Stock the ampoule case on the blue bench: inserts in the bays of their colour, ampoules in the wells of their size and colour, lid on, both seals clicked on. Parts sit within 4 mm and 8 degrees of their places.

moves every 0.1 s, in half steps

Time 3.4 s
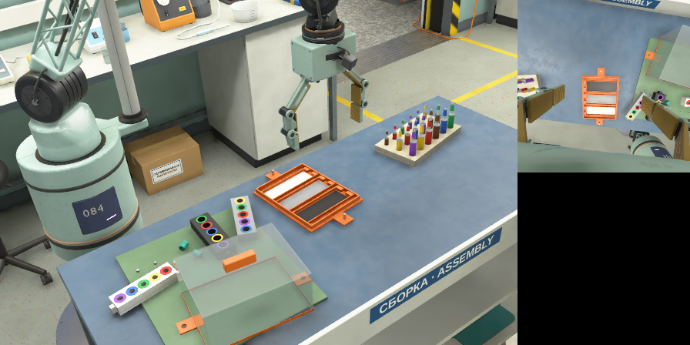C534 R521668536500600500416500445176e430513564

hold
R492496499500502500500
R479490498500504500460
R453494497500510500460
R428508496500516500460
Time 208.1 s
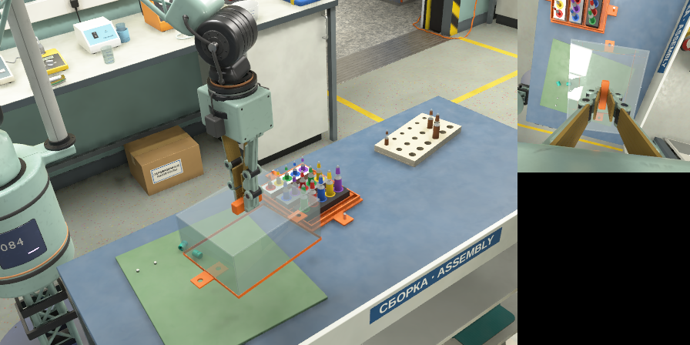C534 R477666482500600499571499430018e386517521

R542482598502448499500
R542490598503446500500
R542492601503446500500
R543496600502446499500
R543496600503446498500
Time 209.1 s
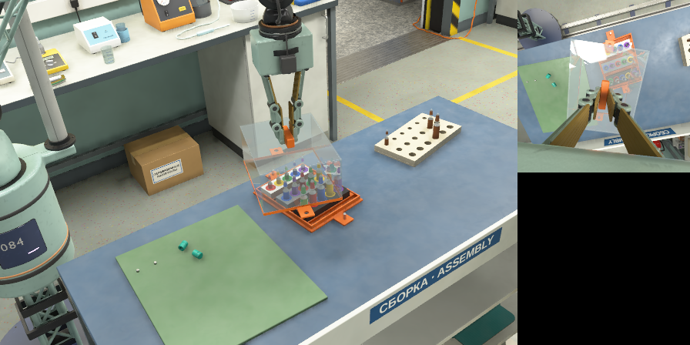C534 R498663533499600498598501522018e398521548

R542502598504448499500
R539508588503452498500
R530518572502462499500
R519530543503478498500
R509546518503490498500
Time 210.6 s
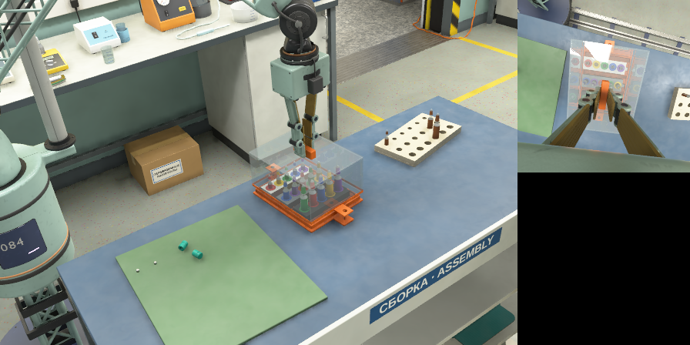C534 R509688557500600500577500563018e413534557

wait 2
R500500503
R498502504499500498500
R498504501
R498504501
R500506500
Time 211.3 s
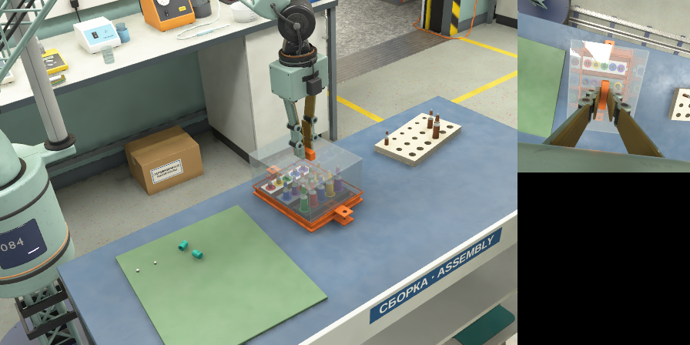C534 R508689558501600499577500563018e413534558

R500508500
R502506499
R500506500
R500506500
R500506500
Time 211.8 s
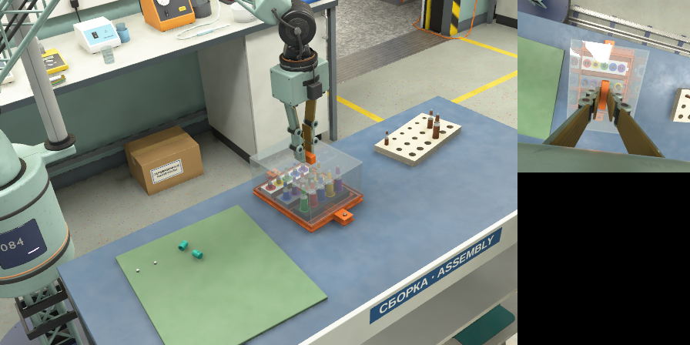C534 R509692558501600500577500563018e415535558

R500506500
R498506501
hold
hold
hold
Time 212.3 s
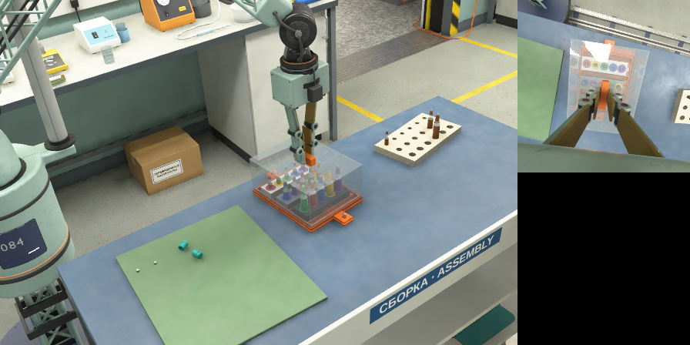C534 R509694558500600500578500563018e415536558

R500500500500500500514
hold
hold
hold
hold
hold
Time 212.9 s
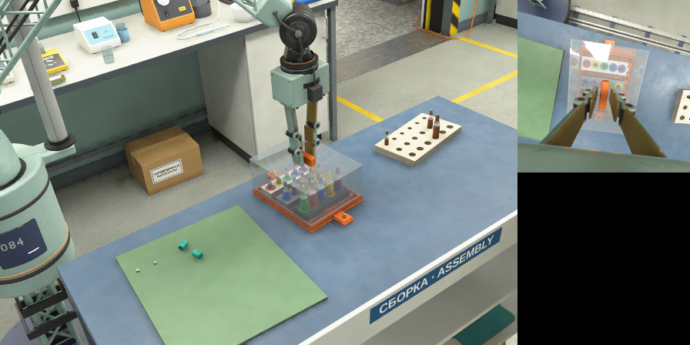C534 R509694558500600500577500563032e415536558

R499496498
R500482500
R499464498498502501506
R487452492494506505500
R471452484487514509500
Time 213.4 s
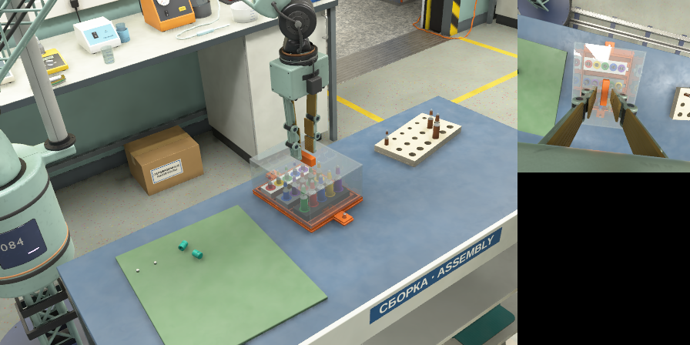C534 R507687557499600498579502562038e412533558

R444468471479526518500
R420488459470536527500
R407498451462540530500
R403498449457542529500
R403500449451540524500
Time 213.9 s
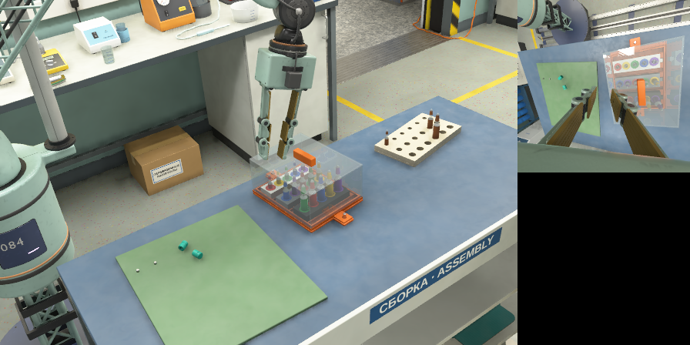C534 R489682548479596479590527534038e412533562

R403502449447536519500
R401500449442532513500
R402498448439528508500
R402498448438524503500
R403498449436520497500
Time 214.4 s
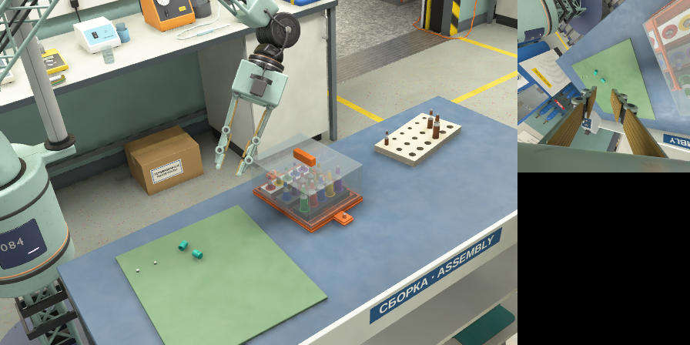C534 R461682532459572444591539484038e414536570

R401498449436514490500
R404502451437508485500
R412512455445504483500
R427528462454502484500
R444558471465500486500
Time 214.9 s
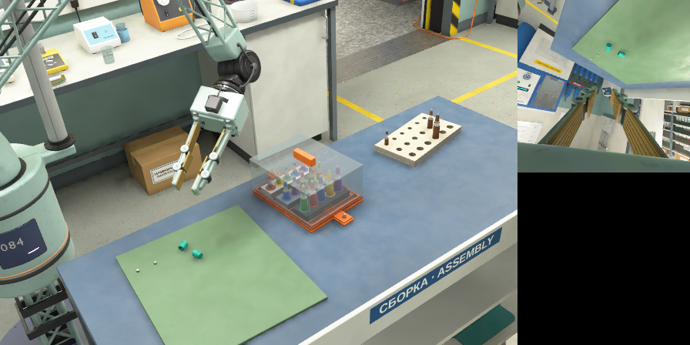C534 R439684520463546419593513464038e418541580

R461590481476500491500
R477604489485502496500
R488602494493502498500
R496582498499500498500
R497556500
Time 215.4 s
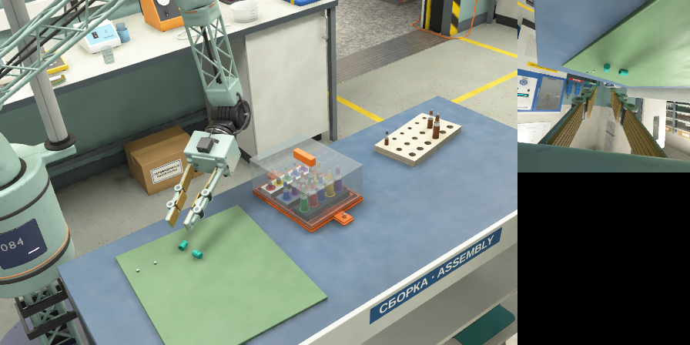C534 R431707516465533412593500463038e435566585

R498534501
R500518500
hold
hold
hold
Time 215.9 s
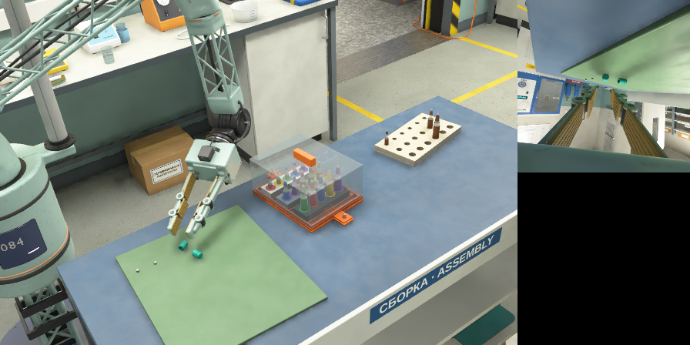C534 R431714516465534412593500463038e437570586

hold
hold
R498514501500502500490
R498528501
R500536500
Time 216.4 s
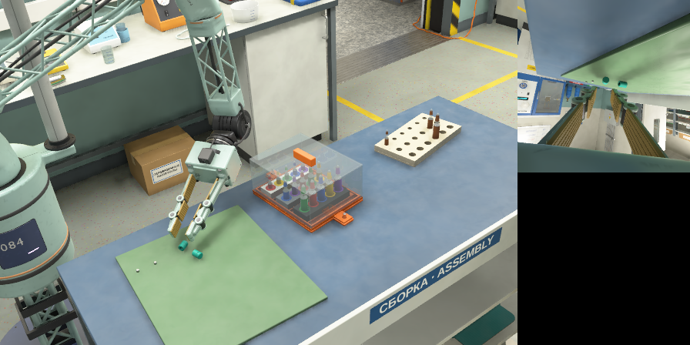C534 R431717516465534413593500462038e439572586

R500532500
R500524500
R500512500
hold
hold
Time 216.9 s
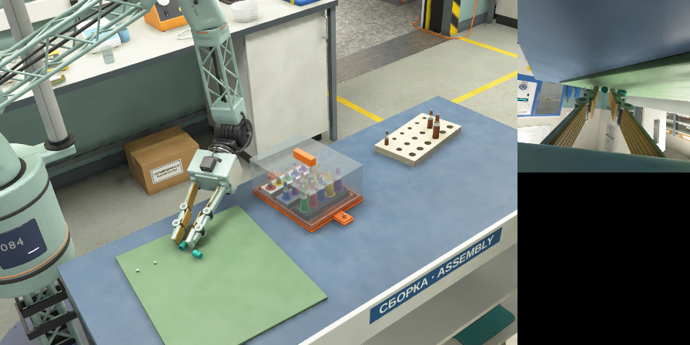C534 R431722516465533413593500462028e441577586

hold
R500500500500500500472
hold
hold
hold
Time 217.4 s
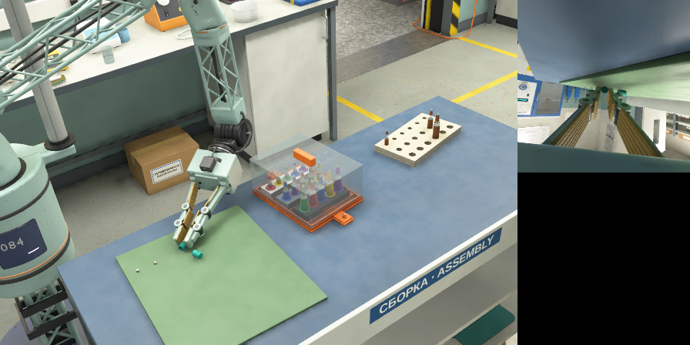C534 R431722516465534413593500462018e441577586

hold
hold
hold
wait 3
R500482500
R501458502503500500500
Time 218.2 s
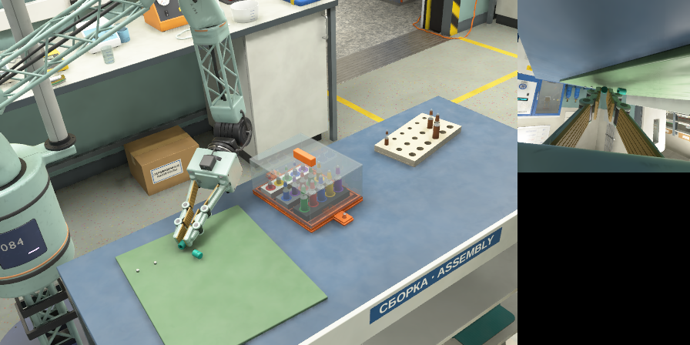C534 R431719516465534413593500463016e441576586

R507428502506502501500
R518410501508506504500
R541410502516512508500
R565422504525516514500
R589448507536520518500
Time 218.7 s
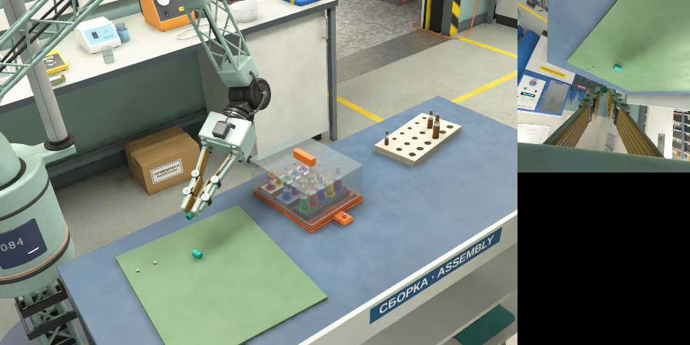C534 R442698518455546423589514456016e429554578

R604472506544520520500
R611486506550516518500
R612488507553512511500
R612488507556506501500
R612488507559504496500
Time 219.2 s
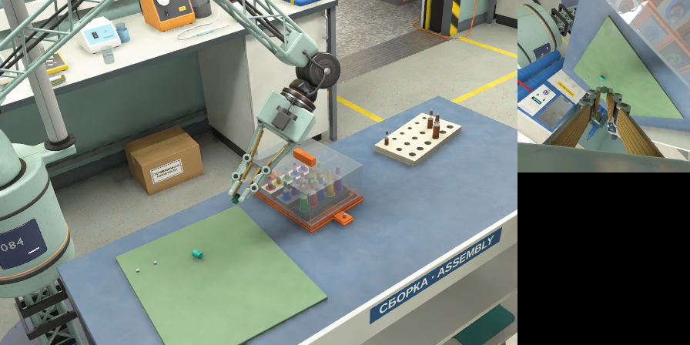C534 R472693521440568458580545460016e432557559

R610488508562500489500
R613488509561498482500
R613488509559494476500
R615488508559490469500
R613488509556486464500
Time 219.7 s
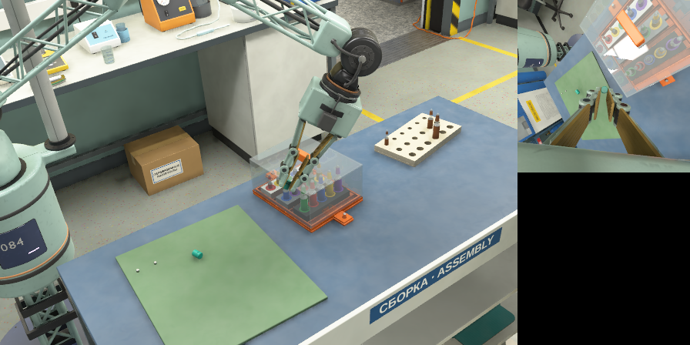C534 R502688523454589498589545491016e434562541

R613488509552486457500
R609494510547484453500
R602502507542484452500
R586534506535486457500
R567568503527490465500
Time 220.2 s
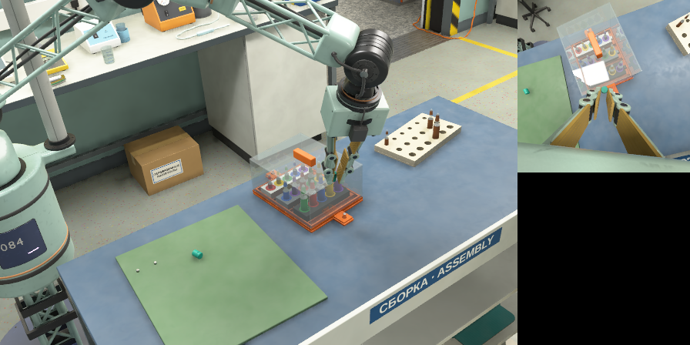C534 R527691526485595528598510517016e434564528

R544596502517494475500
R523602501508498484500
R508588501503500490500
R503566500
R500538500
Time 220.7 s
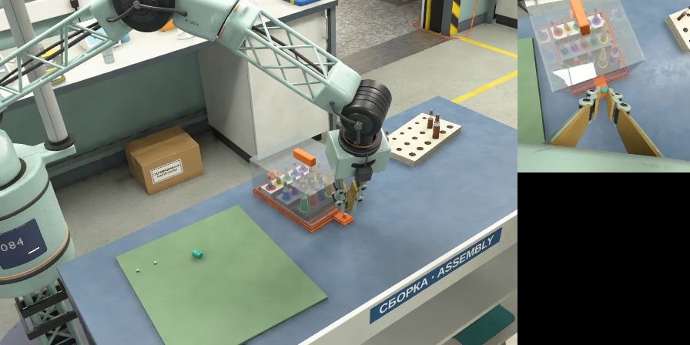C534 R532711526493594534598501520016e438574523

R500522500
hold
hold
hold
hold
R500502500
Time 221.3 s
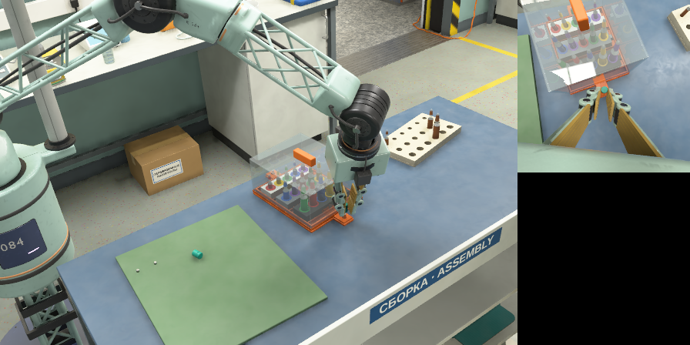C534 R532714526493594533598500519016e439575523

hold
hold
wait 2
R500504500
R502506499
R502510499
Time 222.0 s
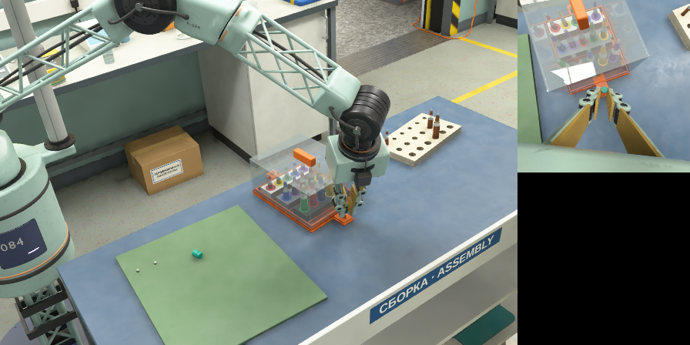C534 R532715526493594533598500520016e439576523

R499510498
R500510500
R500508500
R500510500
R500510500
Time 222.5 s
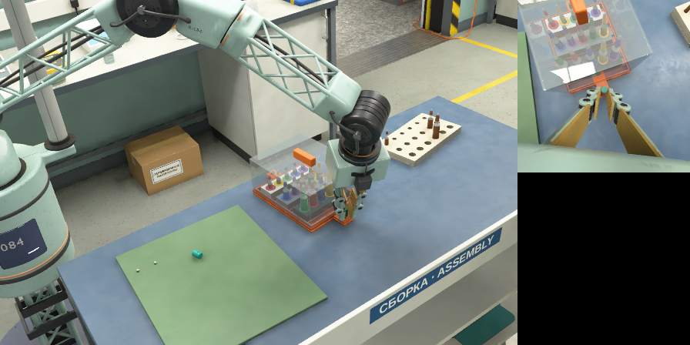C534 R532717526493594533598500520016e440577522

R500510500
R500510500
hold
hold
hold
R500508500
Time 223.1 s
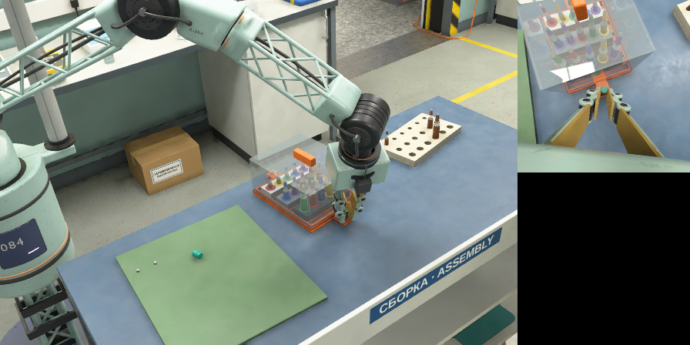C534 R532719526493594533598500520016e440578522

R500512500
R500516500
R500520500
hold
hold
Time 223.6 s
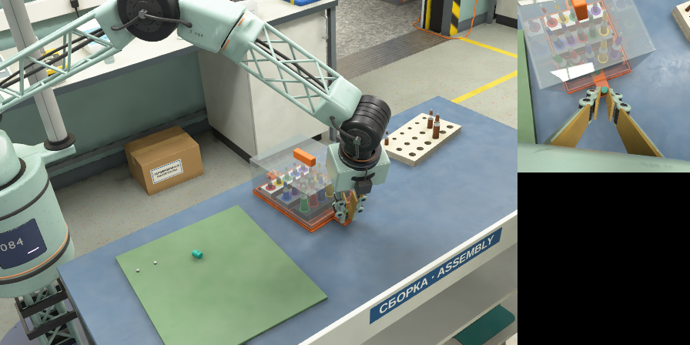C534 R532719526493594534598500520016e440579522

R500524500
R500526500
hold
hold
hold
R500518500
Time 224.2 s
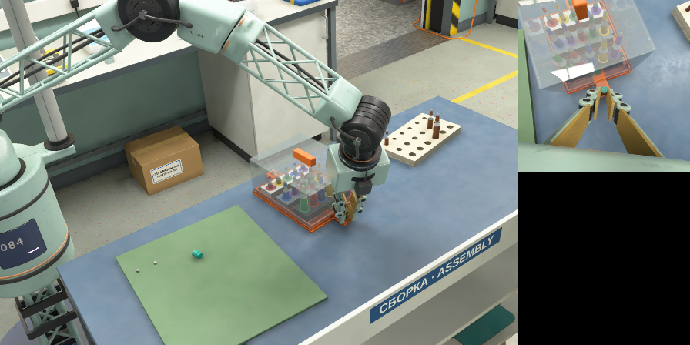C534 R532720526493594534598500520016e440579522

R500512500
R500506500
R500500500497500500510
R500500500500500500500
hold
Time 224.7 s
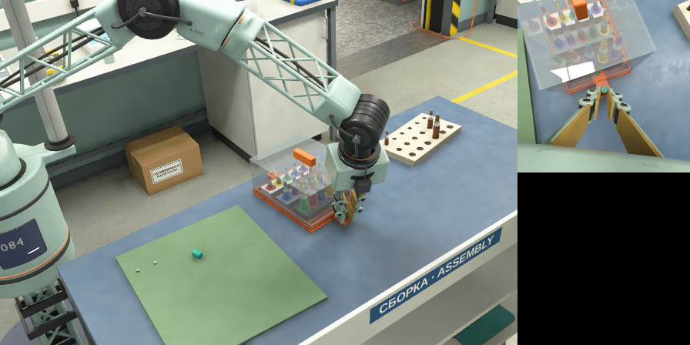C534 R532719526493594533598500520016e440578522

hold
R500498500
hold
R500496500
R500482500
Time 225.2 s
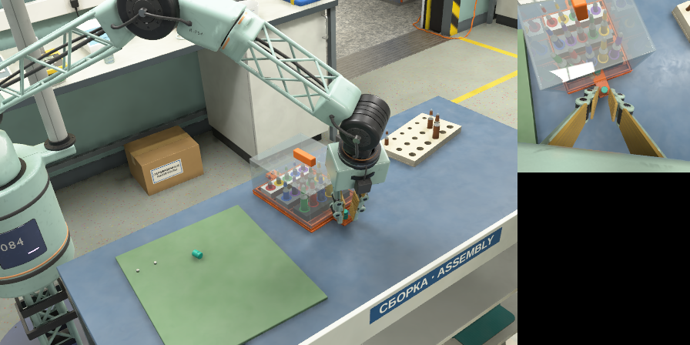C534 R532719526493594533598500520026e440578522

R500460500
R500430500
R497408500500502500500
R489396498498504501500
R479394495497508502540
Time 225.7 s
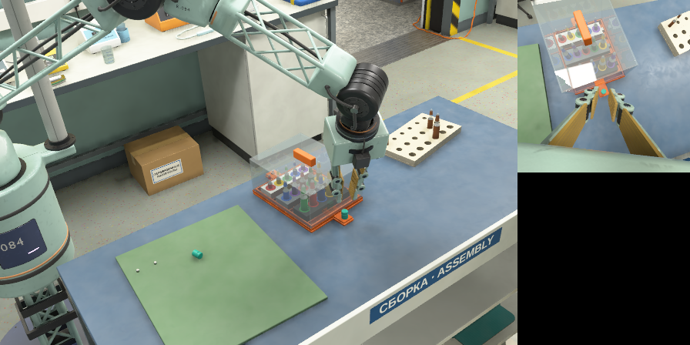C534 R531700526495594533598500518026e434566524

R464404492496512505540
R449420488493518508540
R433454482490526510540
R419480480488530511534
R411498476488532511500
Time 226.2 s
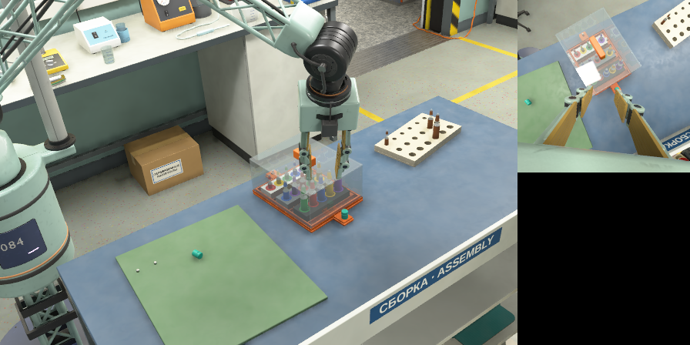C534 R518683523496596528600504500057e419545526

R409500477487534509500
R405498478487534509500
R405500478485534511500
R403500477487534509500
R402500478487534509500
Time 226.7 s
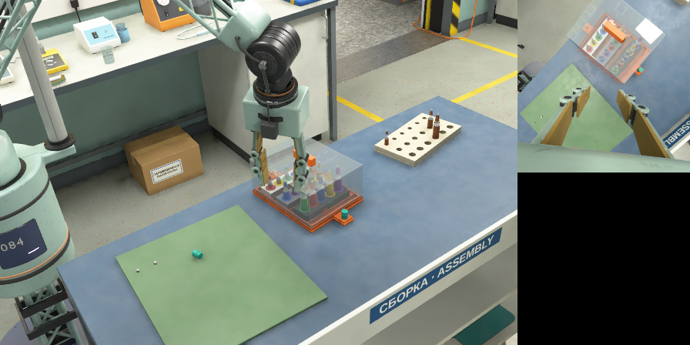C534 R491683516498598517593508464070e402528527

R399500475486534508500
R399502475488534507500
R397500474488534507500
R395500475489536505500
R395500475489536505500
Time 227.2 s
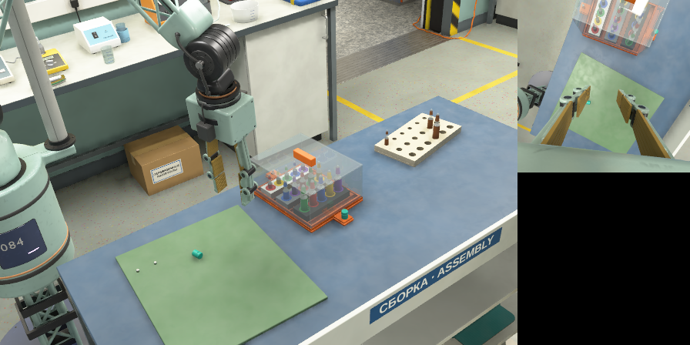C534 R463683509500600508576505435070e384514529

R394504474488534504500
R403516477490532503500
R416530480492528503500
R448542486496518505500
R476546495
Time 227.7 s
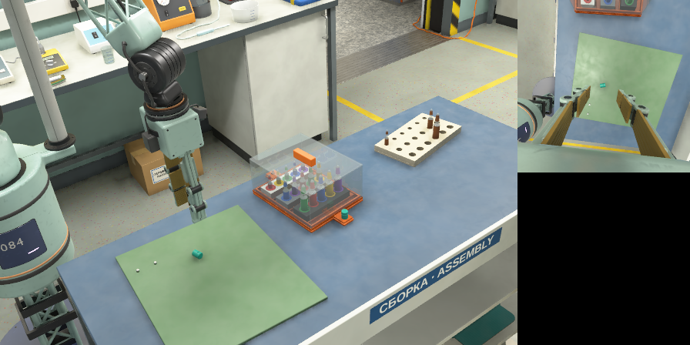C534 R440688503502600501555500417070e374508528

R496536498498502504500
R500520500
hold
hold
hold
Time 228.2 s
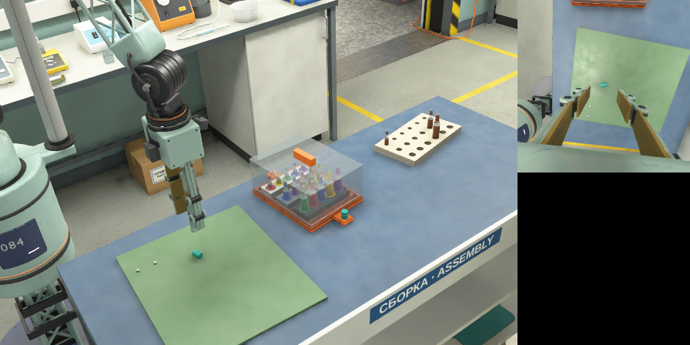C534 R439693503500600500555500416070e378510527

hold
hold
R500500500500508503468
R502502499502520506500
R503506498504534509500
R504508495507544512500
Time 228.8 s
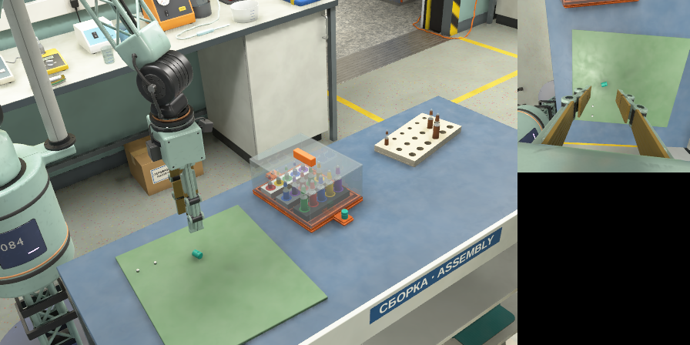C534 R439694503496600502542503409060e380512526

R505510496506550515500
R506512495505554516500
R505514496503556518500
R504512495503556518500
R505512496501554519500
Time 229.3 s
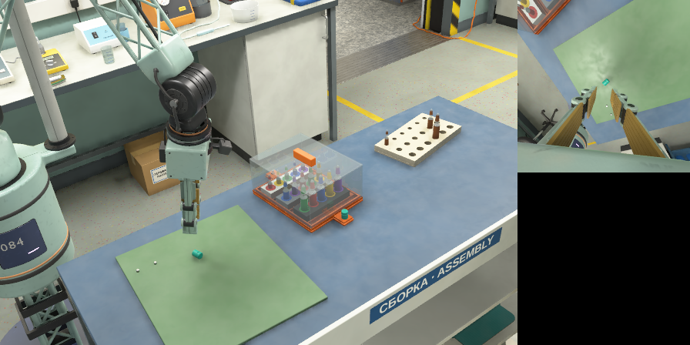C534 R440697502484598511491510401038e388519520

R505512496503554520500
R506512498501554522500
R504512495500550520500
R503512498499542518500
R502514499499534516500
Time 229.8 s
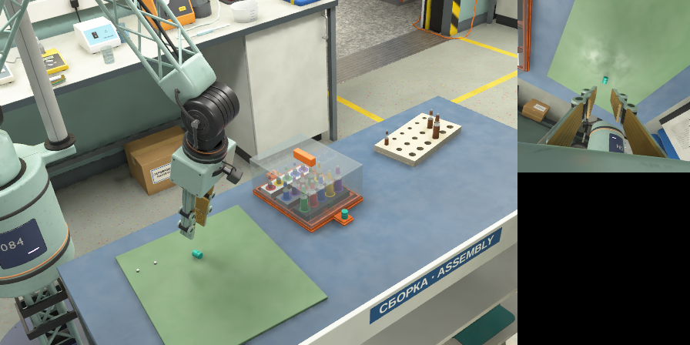C534 R442700501473594521445503416038e397528513

R503532500500522510500
R500550500501512504500
R502556499
R500544500500502500500
R500526500
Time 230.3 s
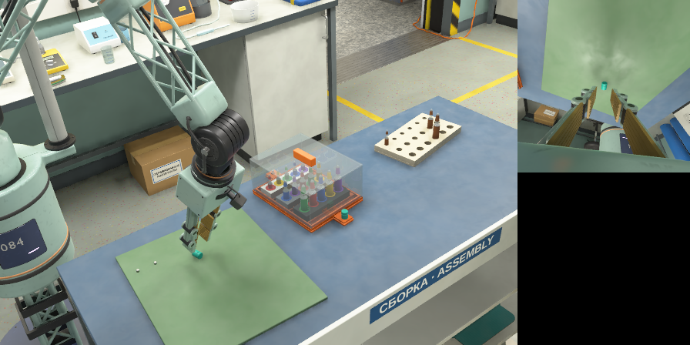C534 R442710501471592525436500423038e405536509

R500514500499500498500
hold
R500502500
hold
hold
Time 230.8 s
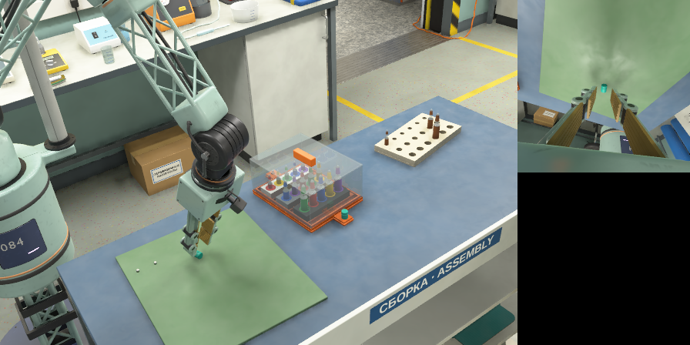C534 R442713501471593524436500423038e405537508

hold
R500512500500500500486
R500526500
R500534500
R499530498
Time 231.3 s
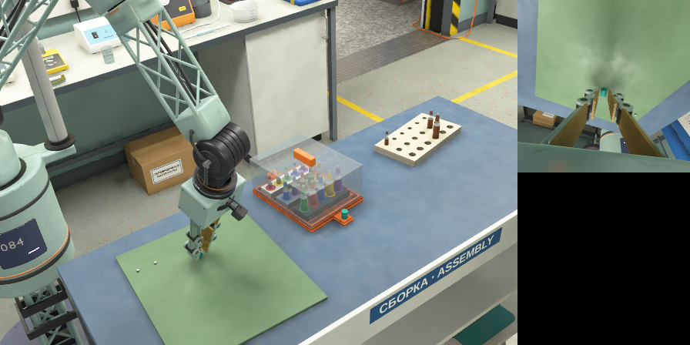C534 R442717501471593524436500423024e408540507

R499522498
R500514500
hold
hold
hold
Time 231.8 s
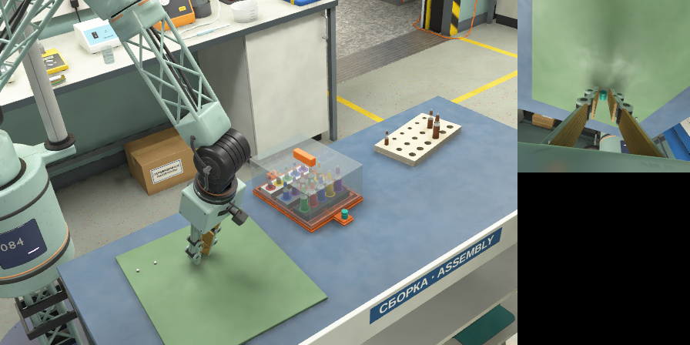C534 R442721501471593524436500423024e410542506

R500500500499500498476
hold
R500500500500500500500
hold
hold
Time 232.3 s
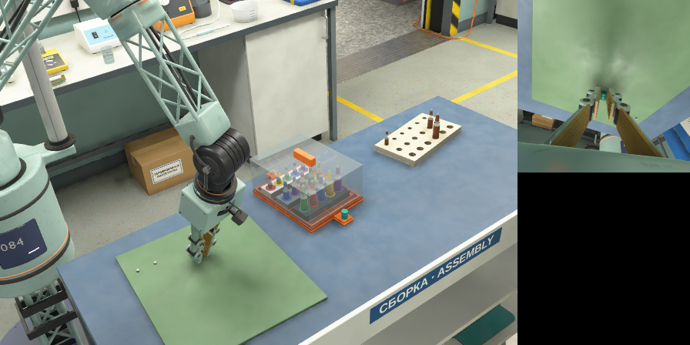C534 R442721501471593524436500423016e409542506

hold
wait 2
R500480500
R501456502498500501500
R505426506494502505500
R515414514487504509500
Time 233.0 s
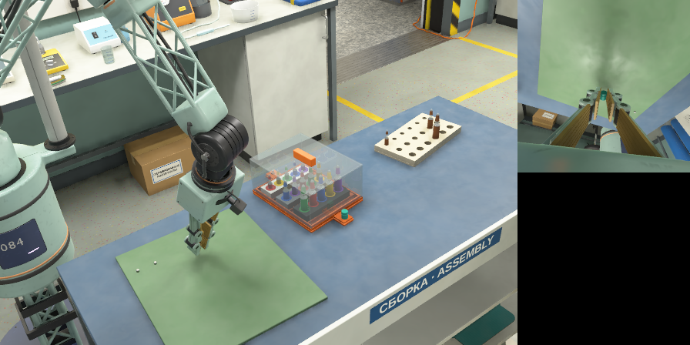C534 R442712501471593522435498424016e405536510

R527420527475508521500
R540442540464514529500
R550464548454516532500
R551474549446516527500
R551480549441514518500
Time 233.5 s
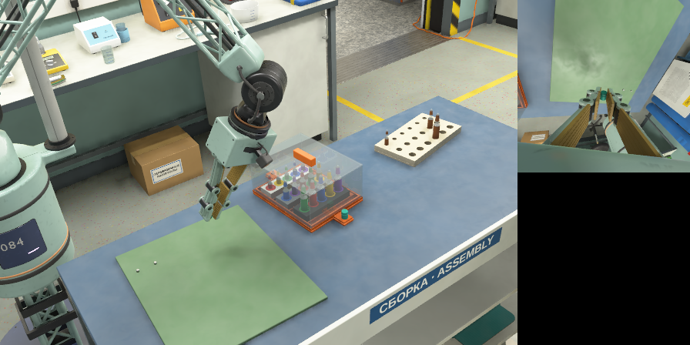C534 R453697511454589496430461440016e412536532

R550482548438512511500
R550482548436512500500
R550480548434510494500
R546480546435506486500
R546482543436504477500
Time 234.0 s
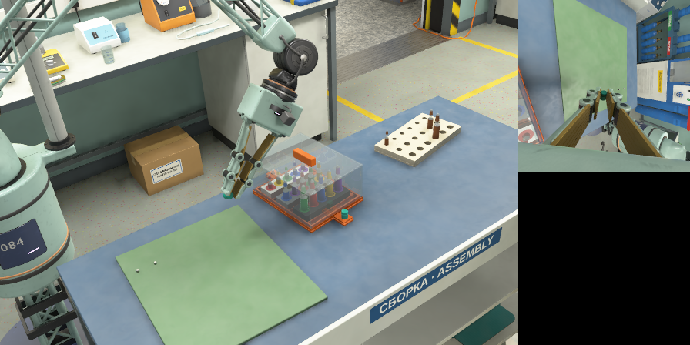C534 R464691522450576458425438475016e423544560

R544484542440502469500
R544486542442500465500
R542490541446498460500
R544498540450496455500
R541502539454494452500
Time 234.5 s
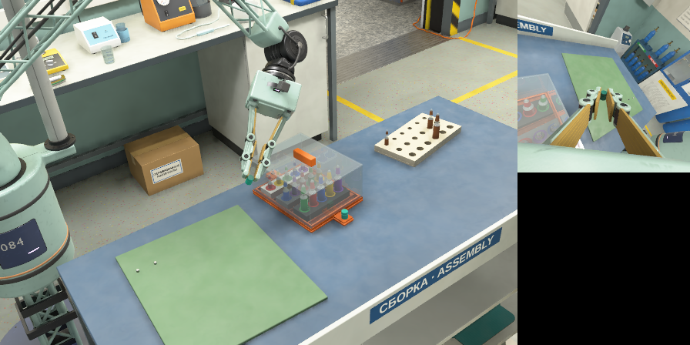C534 R477687534473556422407464507016e425551585

R540502538459492451500
R534500532466490458500
R525500524474492467500
R514500512484496482500
R506502505
